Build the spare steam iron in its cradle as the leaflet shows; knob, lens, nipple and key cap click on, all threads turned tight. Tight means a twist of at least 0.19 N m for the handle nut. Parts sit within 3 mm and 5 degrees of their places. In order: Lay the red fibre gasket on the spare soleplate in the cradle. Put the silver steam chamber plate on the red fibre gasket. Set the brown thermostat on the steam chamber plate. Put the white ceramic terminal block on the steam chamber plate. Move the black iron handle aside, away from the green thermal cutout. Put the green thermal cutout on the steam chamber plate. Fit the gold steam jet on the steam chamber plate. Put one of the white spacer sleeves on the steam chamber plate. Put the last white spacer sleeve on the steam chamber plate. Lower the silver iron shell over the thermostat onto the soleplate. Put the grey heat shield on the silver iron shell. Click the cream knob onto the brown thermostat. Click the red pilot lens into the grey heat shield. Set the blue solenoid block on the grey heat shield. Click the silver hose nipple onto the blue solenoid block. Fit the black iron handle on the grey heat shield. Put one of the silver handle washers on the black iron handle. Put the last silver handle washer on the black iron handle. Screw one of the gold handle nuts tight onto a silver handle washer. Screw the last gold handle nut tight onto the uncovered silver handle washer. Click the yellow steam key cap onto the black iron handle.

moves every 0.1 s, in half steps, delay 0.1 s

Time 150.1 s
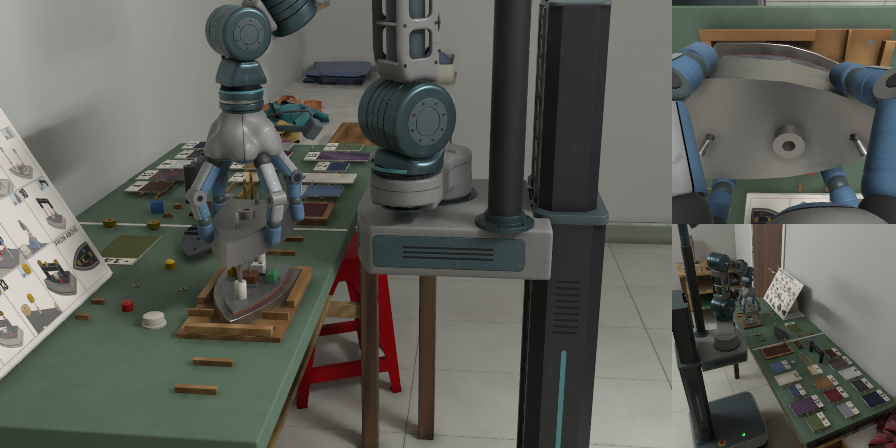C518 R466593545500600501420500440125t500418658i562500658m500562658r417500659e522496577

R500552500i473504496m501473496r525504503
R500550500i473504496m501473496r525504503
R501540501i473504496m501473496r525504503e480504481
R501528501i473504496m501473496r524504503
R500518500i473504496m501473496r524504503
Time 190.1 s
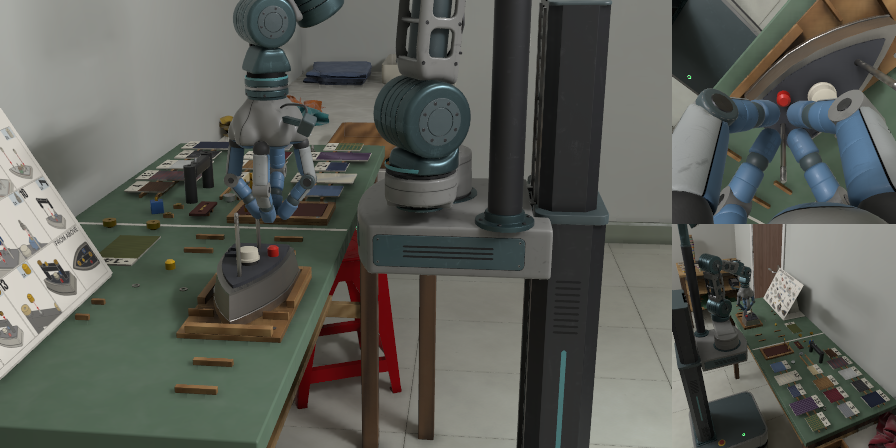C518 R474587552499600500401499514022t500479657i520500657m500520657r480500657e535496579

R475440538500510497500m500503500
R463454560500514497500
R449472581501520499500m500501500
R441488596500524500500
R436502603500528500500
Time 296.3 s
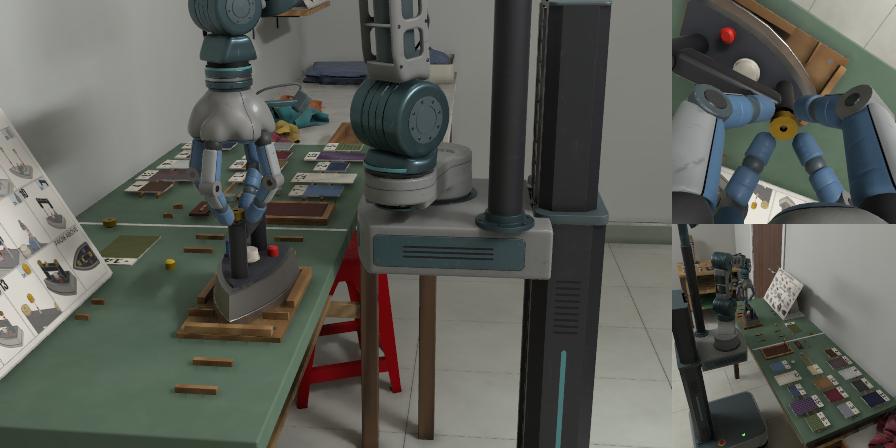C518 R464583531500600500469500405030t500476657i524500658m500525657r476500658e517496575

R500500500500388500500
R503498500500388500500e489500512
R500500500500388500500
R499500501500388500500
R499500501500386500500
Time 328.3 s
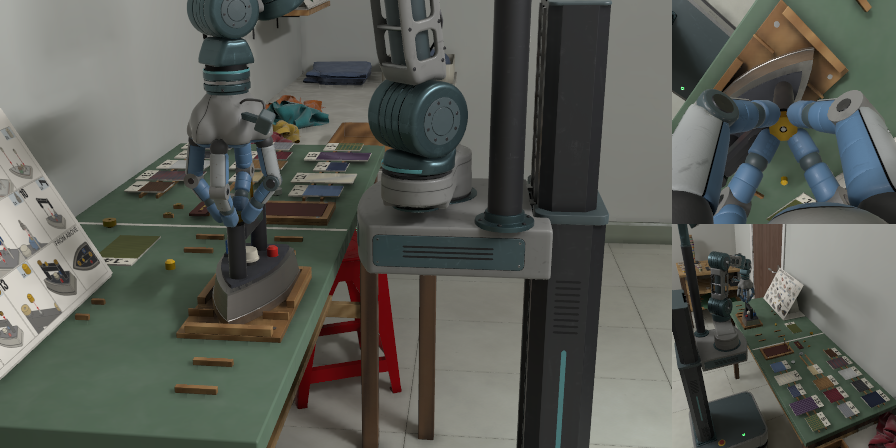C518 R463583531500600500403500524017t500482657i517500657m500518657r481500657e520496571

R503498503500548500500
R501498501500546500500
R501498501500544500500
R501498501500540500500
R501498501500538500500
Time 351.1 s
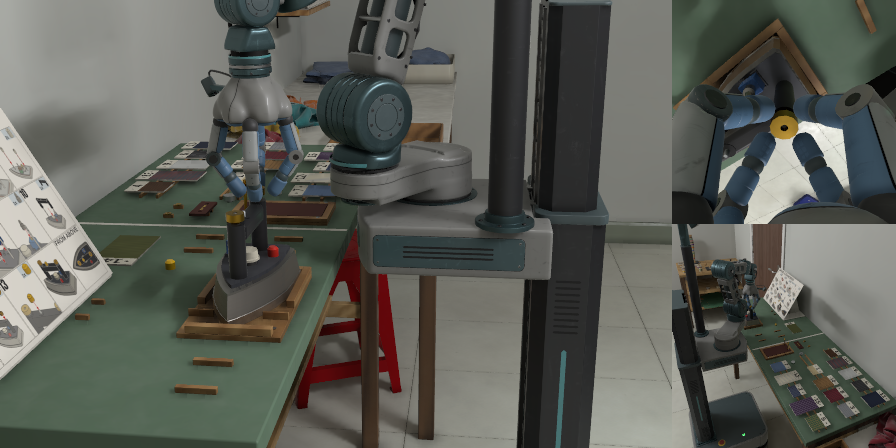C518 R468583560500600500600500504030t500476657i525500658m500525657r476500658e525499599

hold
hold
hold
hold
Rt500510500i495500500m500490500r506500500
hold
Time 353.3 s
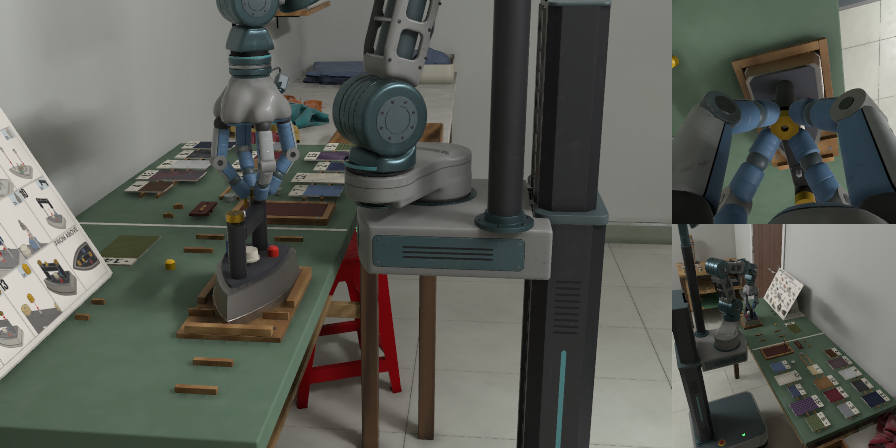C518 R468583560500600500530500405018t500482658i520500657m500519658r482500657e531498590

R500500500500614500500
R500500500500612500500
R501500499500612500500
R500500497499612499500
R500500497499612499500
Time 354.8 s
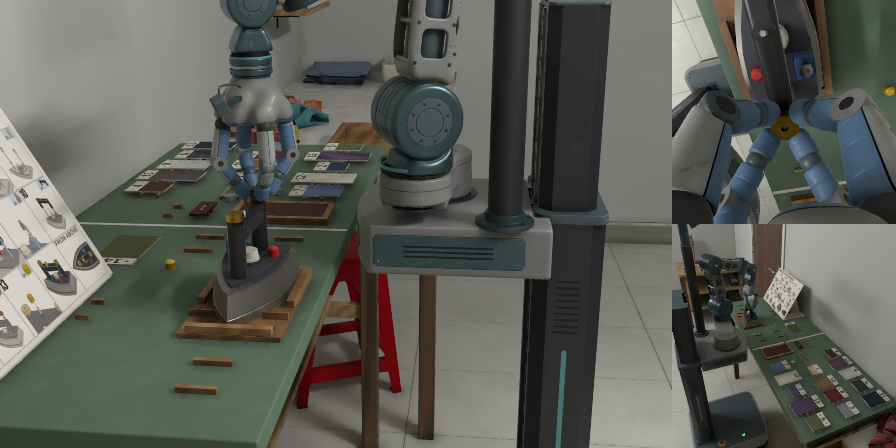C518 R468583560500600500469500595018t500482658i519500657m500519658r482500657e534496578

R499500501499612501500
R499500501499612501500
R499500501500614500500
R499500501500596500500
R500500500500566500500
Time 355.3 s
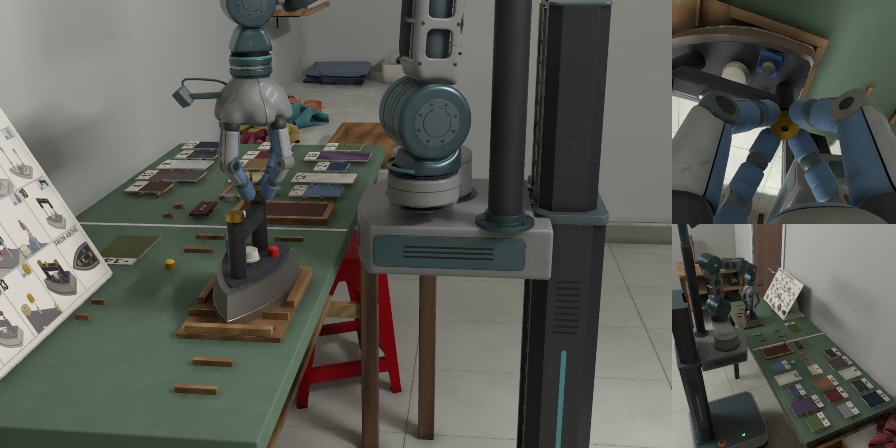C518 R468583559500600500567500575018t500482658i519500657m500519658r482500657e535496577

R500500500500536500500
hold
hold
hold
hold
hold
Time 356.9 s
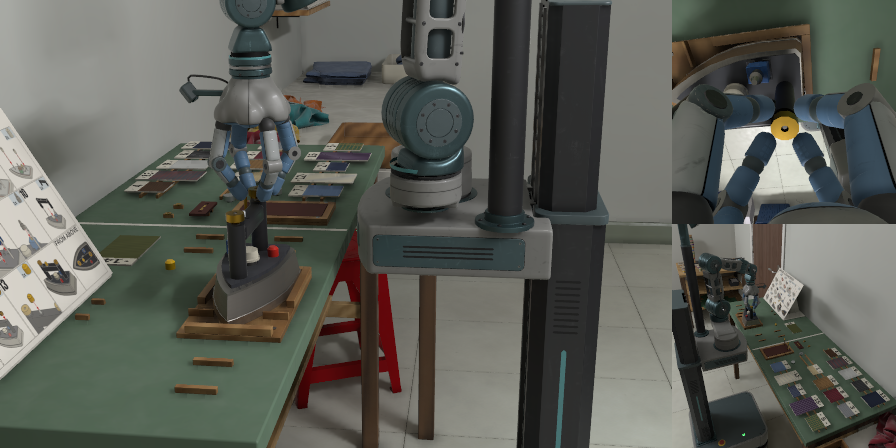C518 R468583559500600500587500550031t500475658i526500657m500525657r476500657e535496577

R499500501500486500500t500501500m500499500
R499500501500458500500e500500494
R501500501500428500500
R503500500501404501500
R499500501501390501500
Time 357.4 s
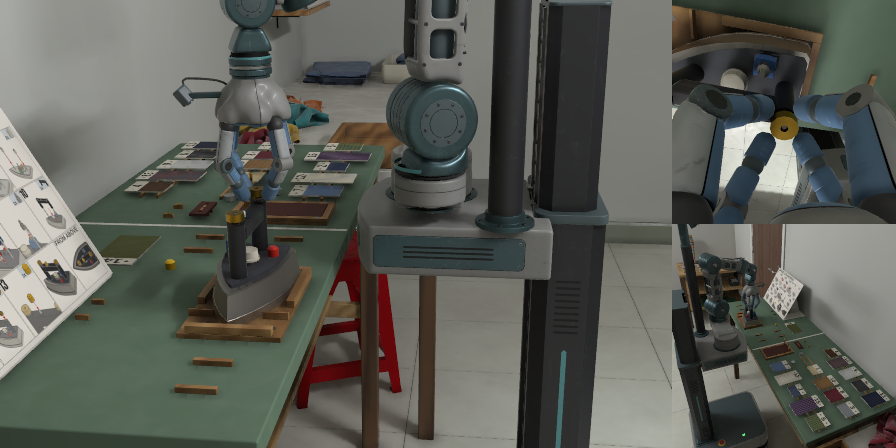C518 R468583560500600500562500578030t500475658i525500657m500525657r476500657e535496576

R499500501500388500500
R501500501500388500500
R501500501500388500500
R500500500500386500500
R500500500501386499500
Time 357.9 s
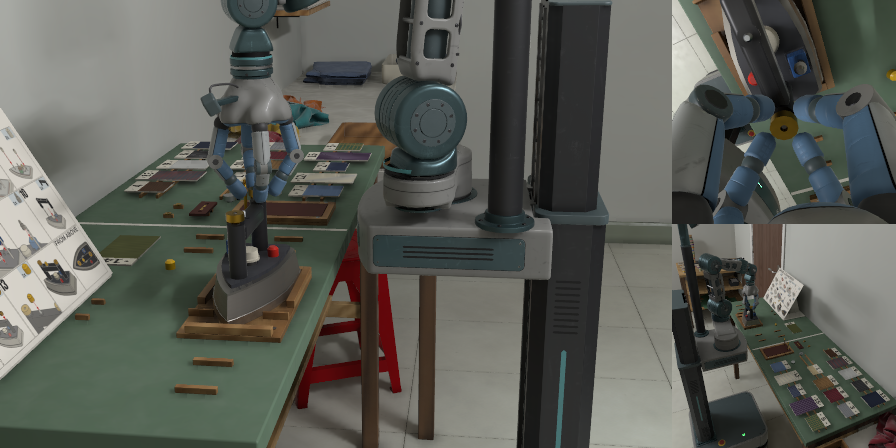C518 R468583560500600500454500589030t500476658i524500657m500525657r476500657e535496578

R500500500500388500500e496500501
R500500500500388500500
R500500500500388500500
R499500501500388500500
R499500501500388500500
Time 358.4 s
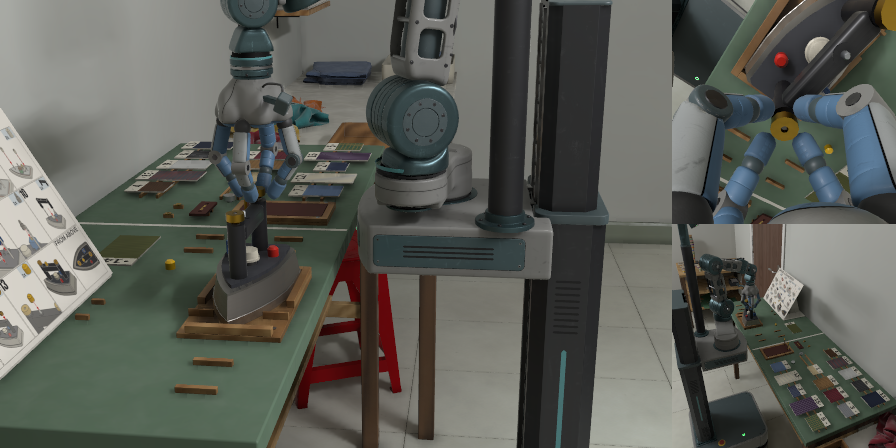C518 R468583560500600500401500516030t500476658i525500657m500525657r476500657e534496580

R500500500500386500500
R500500500501386499500
R500500500501388499500e495502510
R500500500500388500500
R500500500500388500500
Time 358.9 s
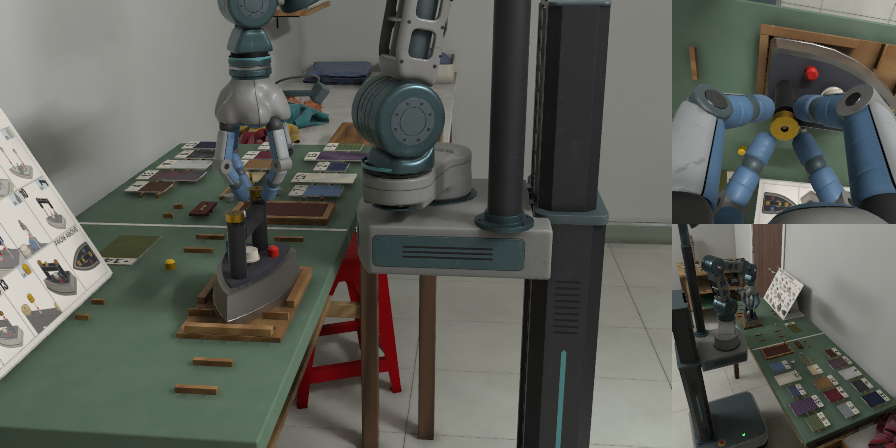C518 R468583560500600500437500422030t500476658i524500657m500525657r476500657e533497583

R499500501500388500500
R500500500500388500500
R503500500500388500500
R501498501500388500500e492502521
R499498501500388500500
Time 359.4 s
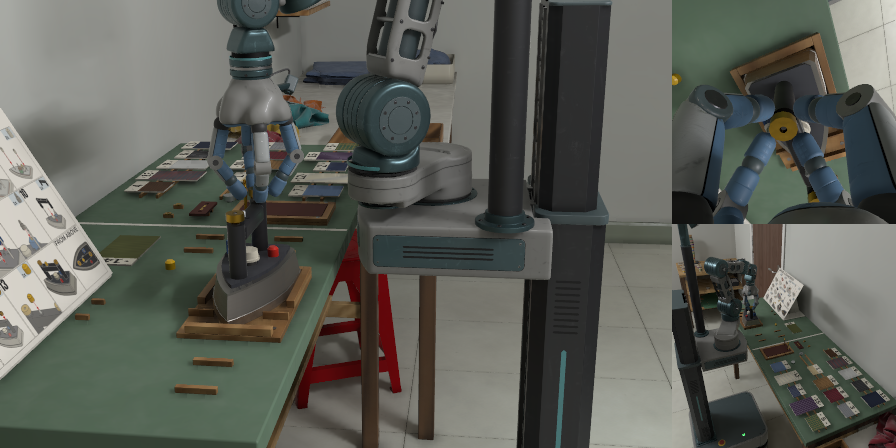C518 R468583560500600500535500406030t500476658i524500657m500525657r476500657e531498589

R499500499500388500500
R500502500500388500500
R500500500500388500500e487504528
R500498500500404500500
R500500500500436500500
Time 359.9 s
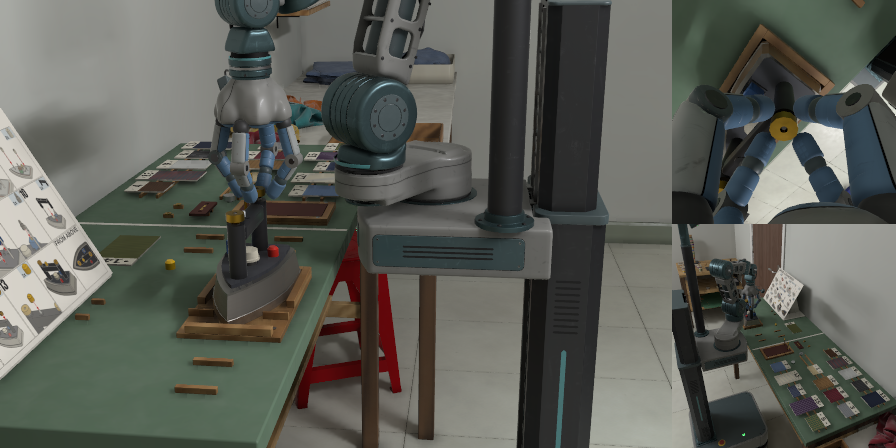C518 R468583560500600500598500482030t500476658i524500657m500525657r476500657e527499596

R499500501500466500500
hold
hold
R501500501500500500500
hold
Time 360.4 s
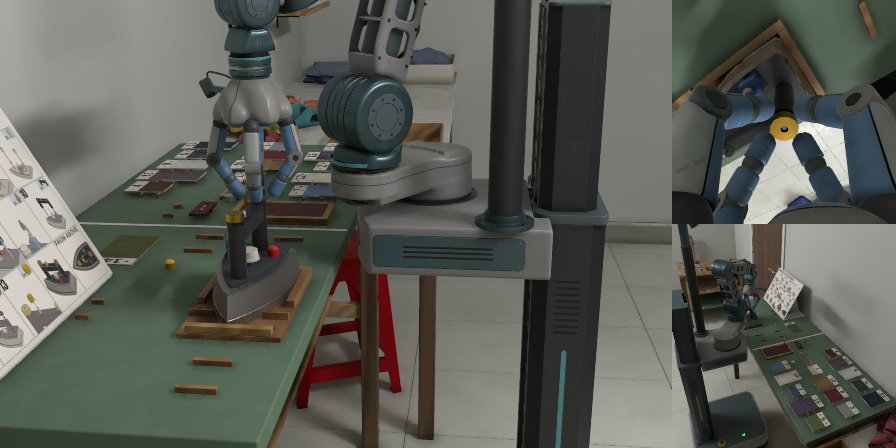C518 R468583560500600500600500504030t500476658i524500657m500525657r476500657e525499599

hold
Rt500506500i490500500m500490500r505500500
hold
Rt500506500i495500500m500495500r505500500
Rt500501500i501500500m500500499
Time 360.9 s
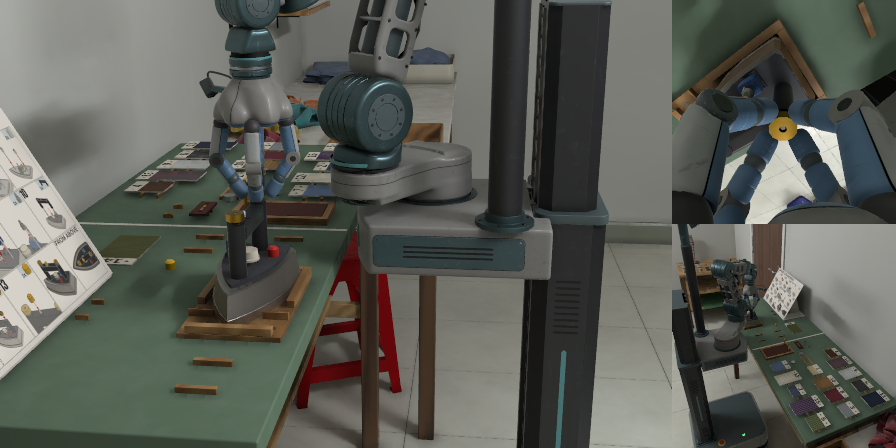C518 R468583560500600500600500505021t500480658i519500658m500519658r479500658e526499599

Rt500505497i493500496m500493496r506500497
Rt500508495i487500493m500486493r511500494
Rt500508496i487500494
hold
R500498500499516501500m500488495
R500498500499544501500
R500498500500572500500e514498474
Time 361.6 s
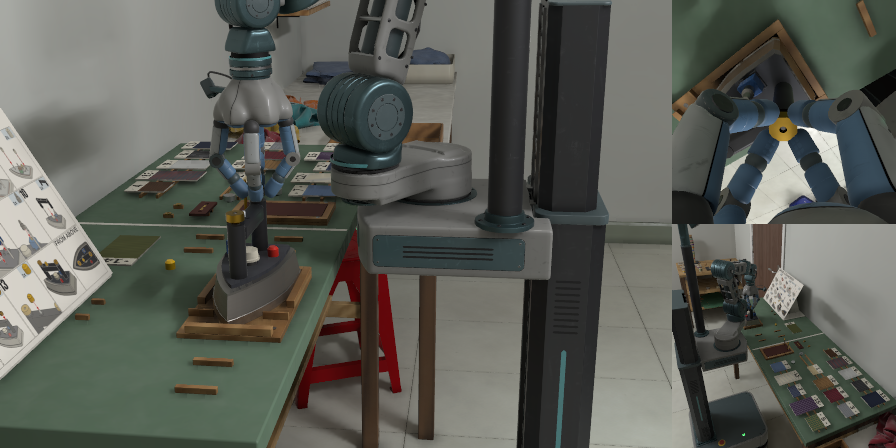C518 R468583560500600500600500500019t500481657i518500657m500519657r480500657e526499599

R499500499500596500500
R499500499500608500500t500509496i487500494m500485493r512500494
R500498500500612500500i485500493m500484492r513500494
R500500500500612500500t500510495i484500492r514500493
R499500501500612500500e513496470
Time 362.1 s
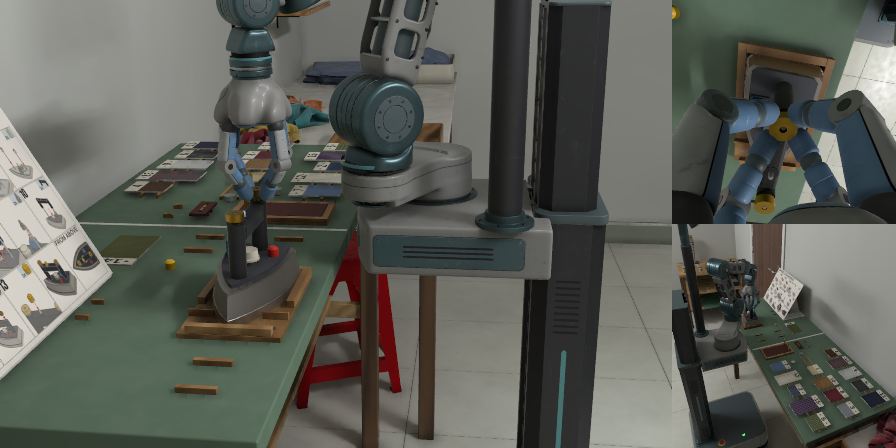C518 R468583560500600500565500424018t500481657i518500657m500518658r480500657e530498592

R499498501500612500500
R499498501500614500500
R499500501500614500500
R499500501500614500500
R499498501500612500500
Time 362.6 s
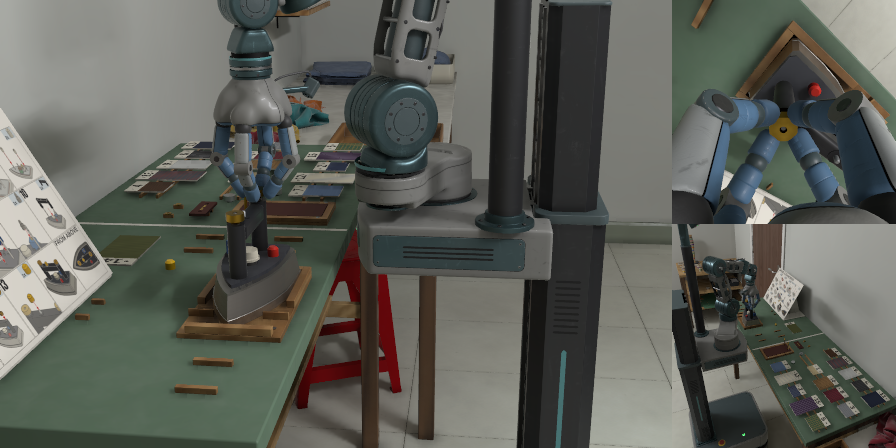C518 R468583560500600500467500405018t500481657i518500657m500518658r481500657e532497585

R499498501500612500500
R499500501500612500500
R500500503500612500500
R500498503500614500500t500509496i484501492m501483491r514501493
R500498503500614500500
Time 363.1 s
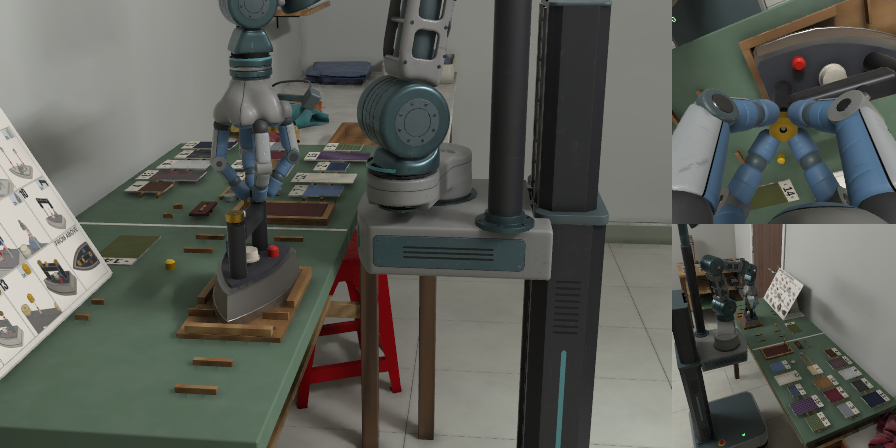C518 R468583559500600500402500480018t500481657i518500657m500518658r481500657e534497582

R501500501500612500500e502496482
R501500501500612500500
R501498501500614500500i484501492m501484492r514501494
R501498501500612500500
R501500501500612500500
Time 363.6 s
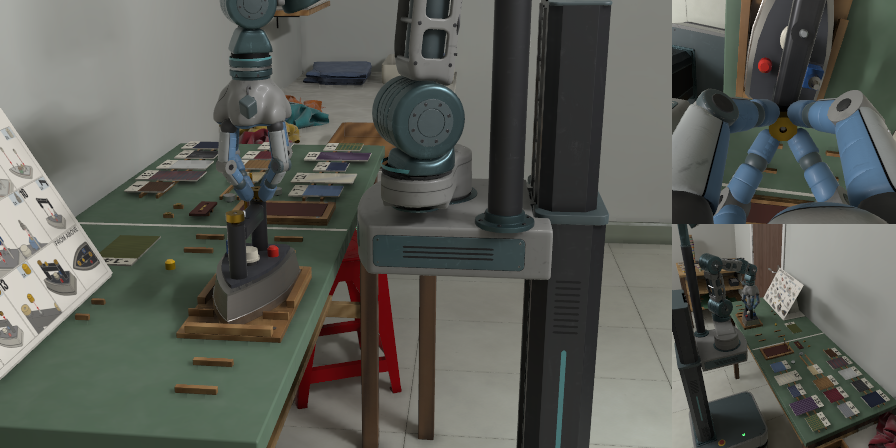C518 R468583560500600500434500575018t500481657i518500657m500518657r481500657e534496578

R501500501500612500500
R501498501499614499500
R500498500500614500500
R500500500500612500500i484501492m501484492r514501493
R501500499500612500500i484501492m501484492r514501493
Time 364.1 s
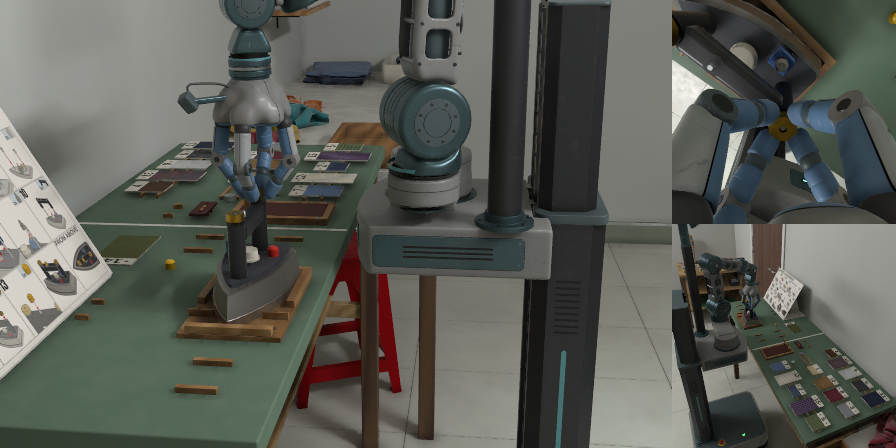C518 R468583560500600500532500595018t500481657i518500657m500518657r481500657e534496577

R500500500500594500500i484501492m501484492r514501493
R500498500500562500500i484501492m501484492r514501493
R500498500500532500500i484501492m501484492r514501493
Ri484501492m501484492r514501493
Rt500506498i489501495m501488495r509501496
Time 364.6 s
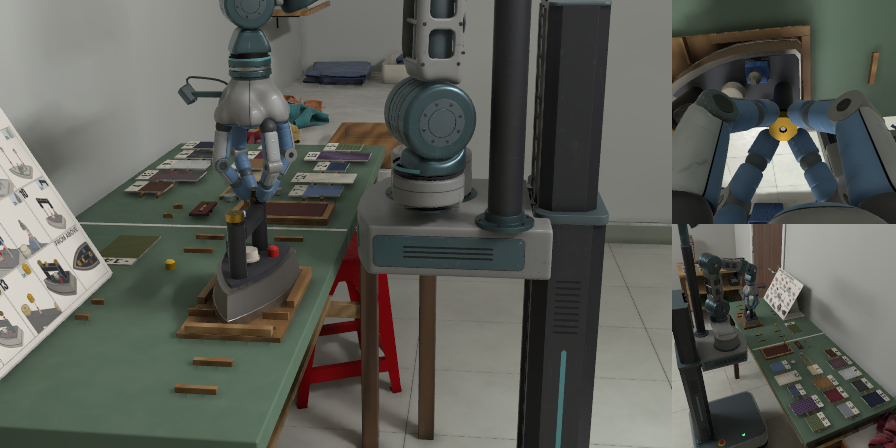C518 R468583560500600500586500552018t500481657i518500657m500518657r481500657e534496576

Ri489501494m501488494r509501495
Ri489501494m502488494r509501495
Rt500507497i488501494m502488494r510501495
Rt500505498i491501496m501491496r507501497
Rt500502499i497500499m500497499r502500499
Rt500499500i501500500m500501500r499500500
Rt500497500i503500500m500503500r497500500
Rt500495500i505500500m500504500r495500500
Rr496500500
Rm500503500r499500500
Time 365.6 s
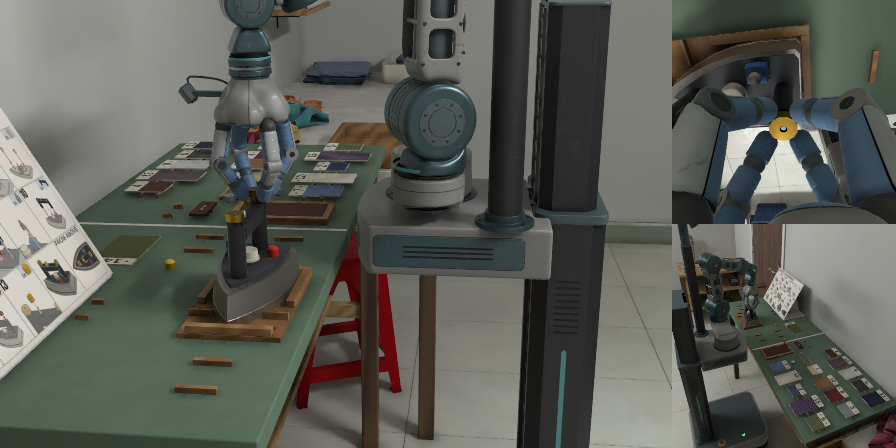C518 R468583560500600500586500551025t500478658i521500658m500521658r477500657e534496576

hold
R500500500500496500500i501500500
R500500500500472500500
R500500500500442500500r499500501
R500500500500414500500r499500501
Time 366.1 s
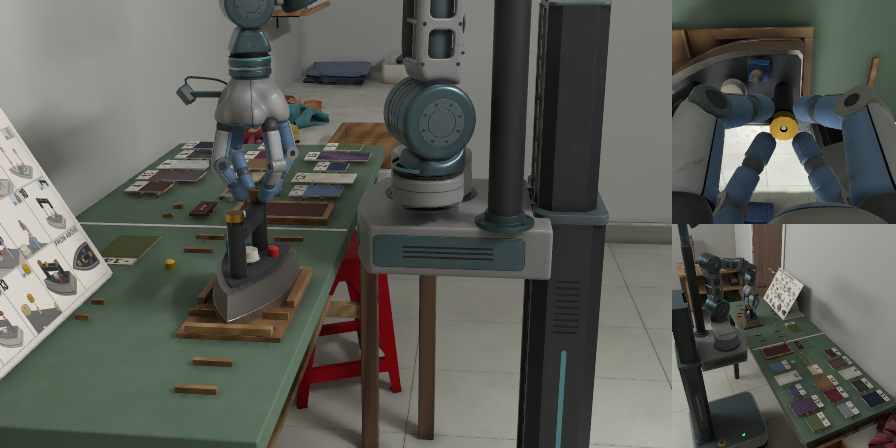C518 R468583560500600500573500568030t500475658i524500658m500524658r476500657e534496577

R500500500500396500500
R500500500499388501500e501500499
R500500500500388500500
R501500499500388500500
R500500500500388500500
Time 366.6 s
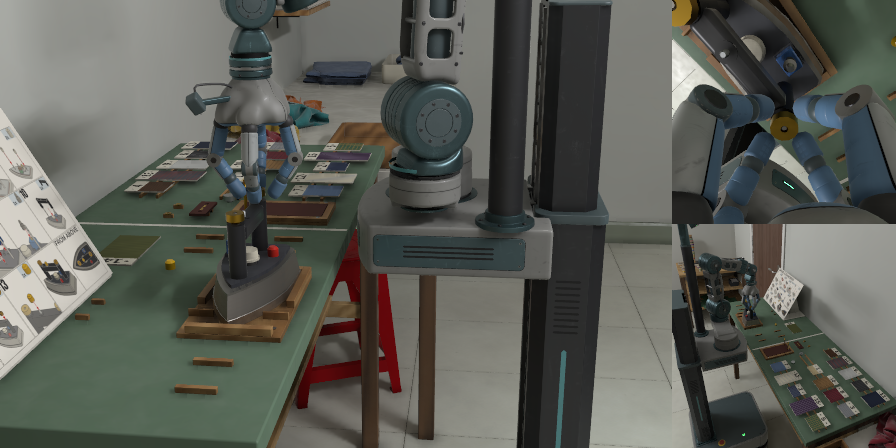C518 R468583559500600500492500600030t500475658i524500658m500524658r475500658e534496577

R499500501500388500500
R501500501500388500500
R500500500500386500500
R500500500500386500500
R500500500501388499500e497502503
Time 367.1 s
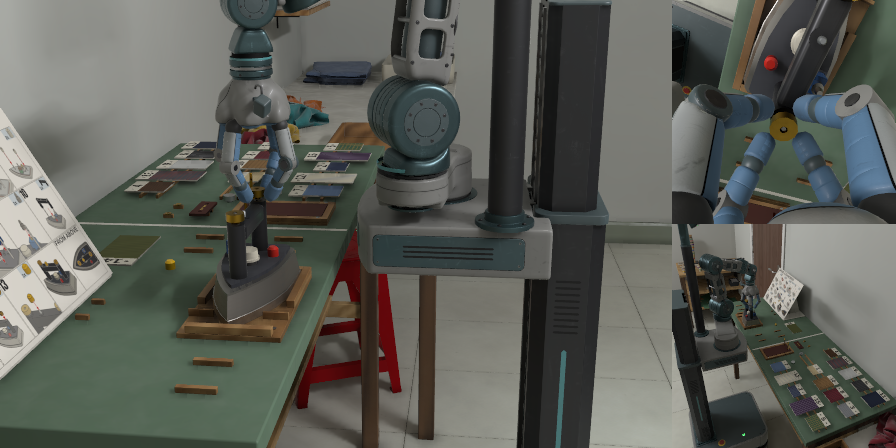C518 R468583559499600500410500543030t500475658i524500658m500524658r475500658e534496579

R500500500501388499500
R500500500500388500500
R499500501500388500500
R499500501500388500500
R500500500500388500500
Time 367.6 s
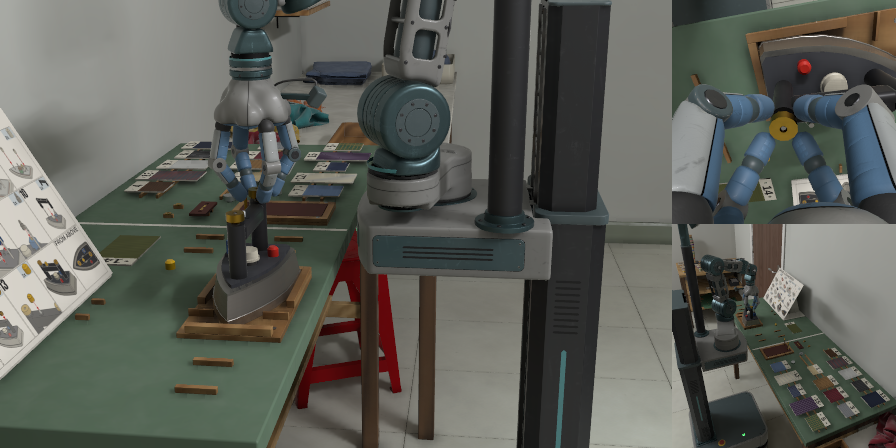C518 R468583560500600500417500444030t500475658i524500658m500524658r475500658e534497582

R500500500500388500500
R501500501500388500500e494500514
R500498500500386500500
R500500500500386500500
R499500501500388500500
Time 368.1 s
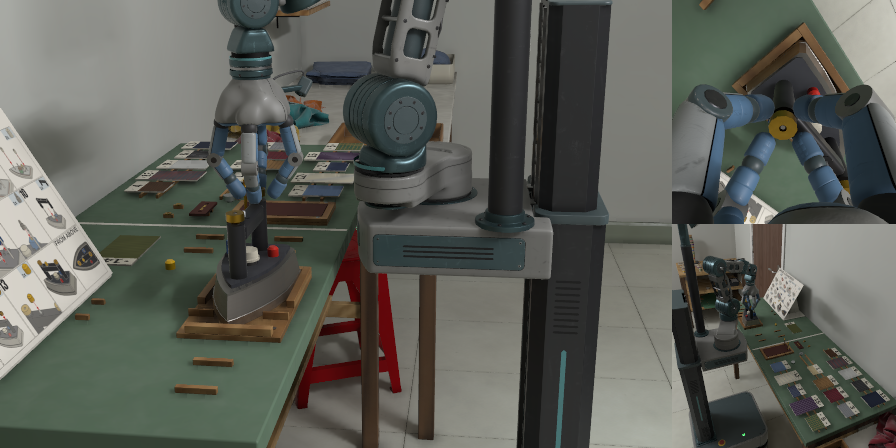C518 R468583559500600500507500400030t500475658i524500658m500524658r475500658e532497586

R500500500500388500500
R501500499501388501500e490504522
R501500501501388501500
R500500500500388500500
R499500501500394500500
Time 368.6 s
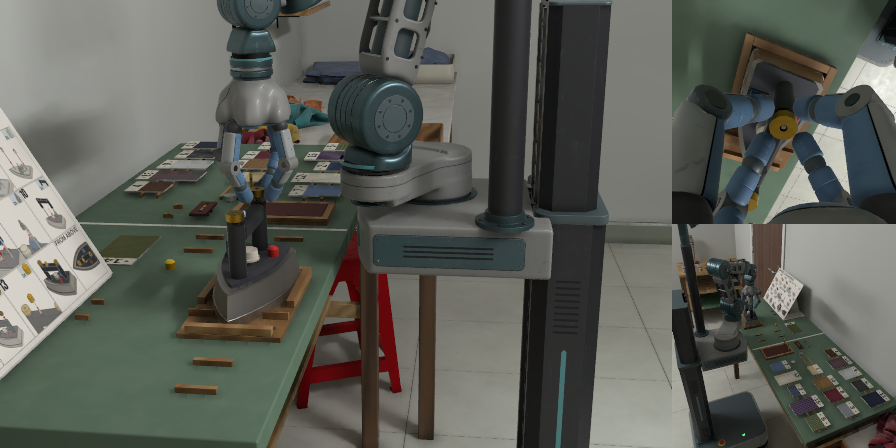C518 R468583559500600500589500455030t500475658i524500658m500524658r475500658e529498593

R499500501500424500500e491502516
R500498500500456500500
R501498499500482500500
hold
R501500501500500500500
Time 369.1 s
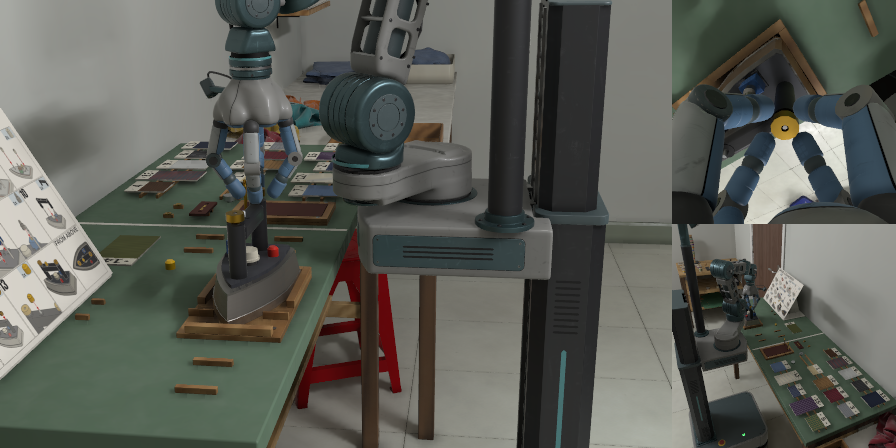C518 R468583559500600500600500503030t500475658i524500658m500524658r475500658e526499598

hold
Rt500506500i495500500m500494500r507500500
hold
Rt500506499i494500499m500494499r507500499
Rt500502499i499500499m500498499r503500499
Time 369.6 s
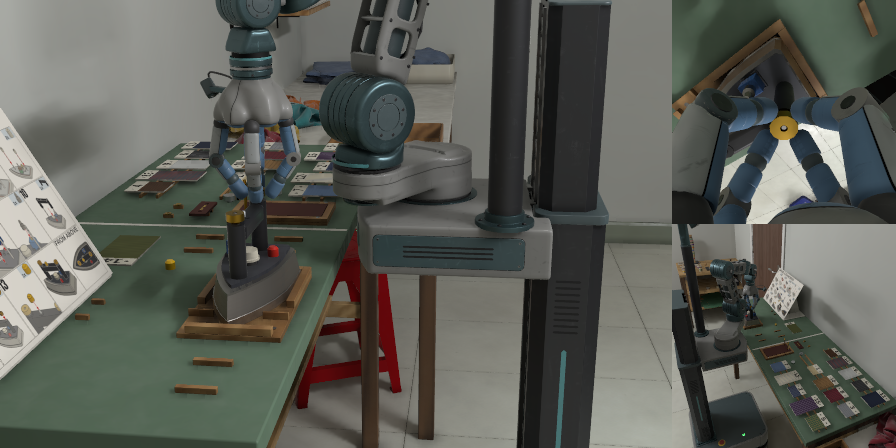C518 R468583560500600500600500503022t500479658i521500658m500521658r480500659e527499598

Rt500505497i493500497m500492496r508500496
Rt500509496i488500494m500487493r514500493
R500500500500504500500t500511494i484500492m500483491r517500491
R500500500500530500500t500511495m500484492
R500500500500558500500
R500498500500586500500t500510496
R500498500500604500500e516498470
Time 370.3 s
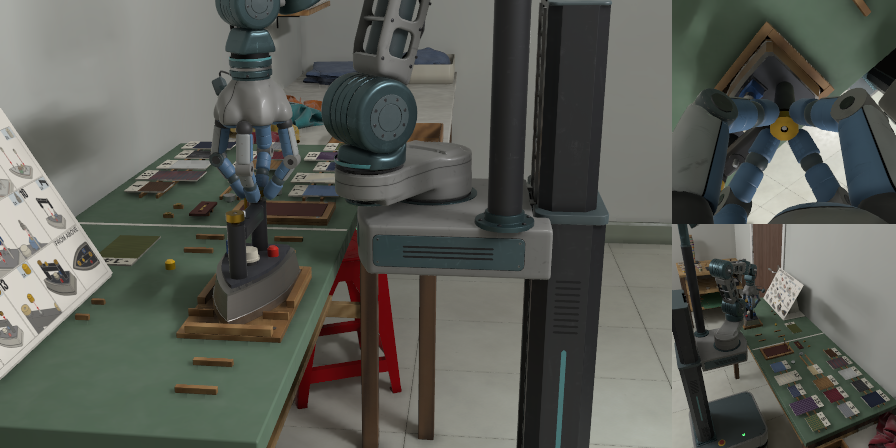C518 R468583559500600500597500474020t500481657i520500657m500519657r481500657e527499596

R500500500500612500500
R500500500500612500500
R500500500500612500500
R500498500500612500500
R500498500500612500500e513496472
